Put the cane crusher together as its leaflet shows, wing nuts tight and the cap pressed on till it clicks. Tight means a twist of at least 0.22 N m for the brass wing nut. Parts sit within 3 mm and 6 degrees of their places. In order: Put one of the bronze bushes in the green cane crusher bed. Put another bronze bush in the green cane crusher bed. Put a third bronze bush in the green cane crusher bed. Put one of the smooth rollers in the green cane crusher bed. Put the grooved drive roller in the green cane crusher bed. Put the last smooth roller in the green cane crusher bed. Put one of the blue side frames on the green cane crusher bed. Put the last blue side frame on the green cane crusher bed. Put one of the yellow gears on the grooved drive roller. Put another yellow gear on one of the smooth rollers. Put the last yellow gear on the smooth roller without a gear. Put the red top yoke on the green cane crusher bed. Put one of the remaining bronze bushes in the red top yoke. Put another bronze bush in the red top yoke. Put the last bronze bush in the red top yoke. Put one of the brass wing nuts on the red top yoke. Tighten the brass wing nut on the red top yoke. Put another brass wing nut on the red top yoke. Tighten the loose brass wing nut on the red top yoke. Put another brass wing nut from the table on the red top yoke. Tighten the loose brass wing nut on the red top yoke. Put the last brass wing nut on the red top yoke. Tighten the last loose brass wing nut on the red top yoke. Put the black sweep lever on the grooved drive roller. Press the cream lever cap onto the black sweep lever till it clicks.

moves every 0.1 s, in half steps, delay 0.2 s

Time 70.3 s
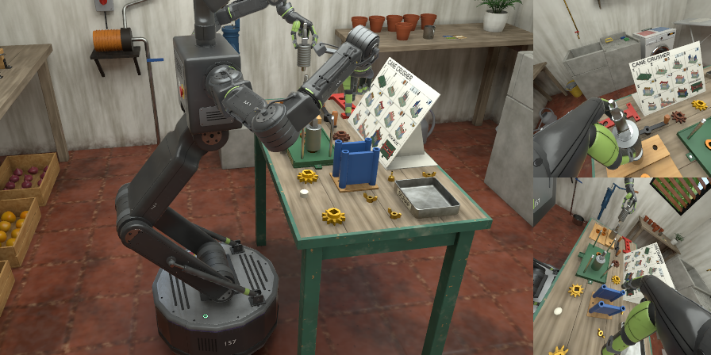C530 R559624564500600500518500598096t515488623i524605624m506606625r490541566l478539560e506616503 L539631734507591459401500484048t515486625i524423625m506423625r490457556l478458551e440613759

L497498392e522484499
L497498390e533482498
L497498392500502500500e542480496
L497498392e550474493
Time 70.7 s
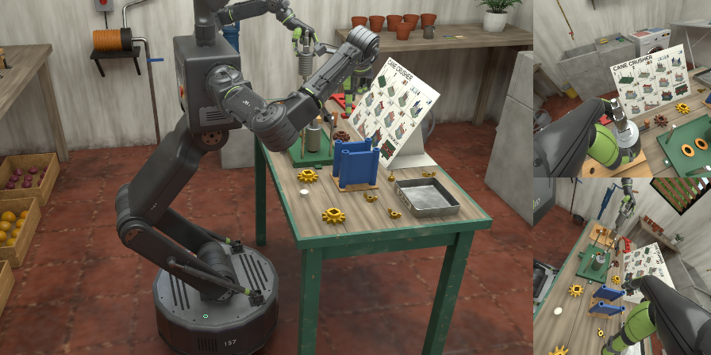C530 R559624564500600500518500598096t515488623i524605624m506606625r490541566l478539560e506616503 L539633710507591459401500484048t515486625i524423625m506423625r490457556l478458551e446611759

L498496394
L497498392
L498498394
L498500394
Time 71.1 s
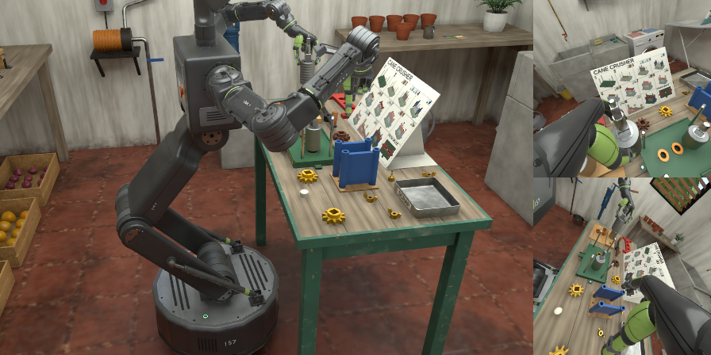C530 R559624563500600500518500598096t515488623i524605624m506606625r490541566l478539560e506616503 L539634686506591459401500485048t515486625i524423625m506423625r490457556l478458551e459605756

L498504394e586466461
L497510400e586468451
L495528414e576484455
L497550432e567504460
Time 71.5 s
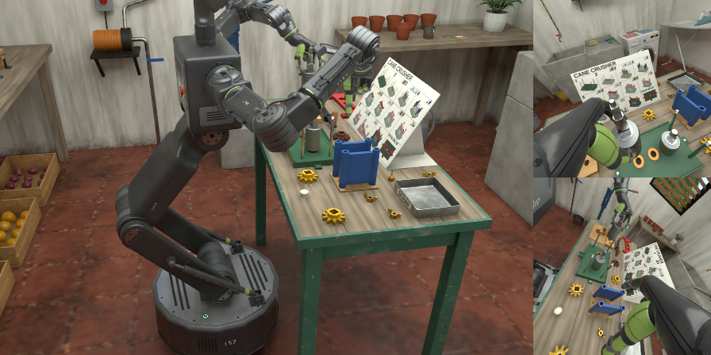C530 R559624563500600500518500598096t515488623i524605624m506606625r490541566l478539560e506616503 L540636663506591459401500485048t515486625i524423625m506423625r490457556l478458551e478598748

L496566458e551524474
L496574481e535540486
L494576495499502498500e521548494
L496570501e513546498
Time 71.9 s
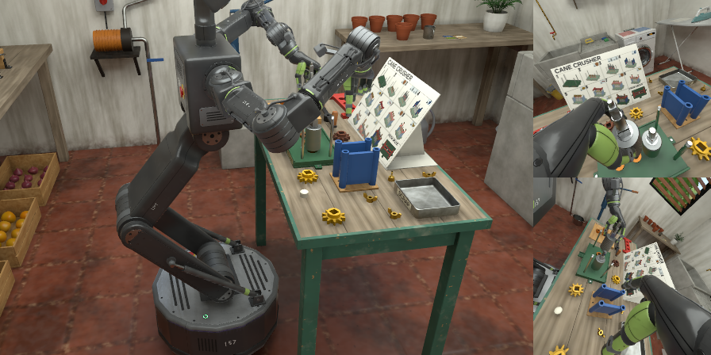C530 R559624563500600500518500598096t515488623i524605624m506606625r490541566l478539560e506616503 L540651652506591459401500485048t515486625i524423625m506423625r490457556l478458551e490603741

L497552502e509538498
L497532502e504522499
L497512502
hold
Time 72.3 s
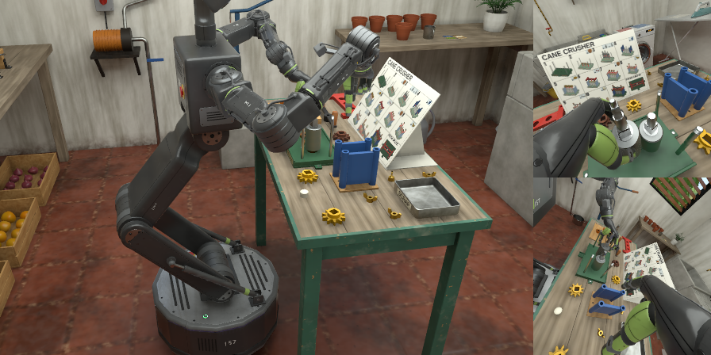C530 R559624563500600500518500598096t515488623i524605624m506606625r490541566l478539560e506616503 L540665651506591458401500485048t515486625i524423625m506423625r490457556l478458551e492612741

hold
hold
hold
L496492505t503463490
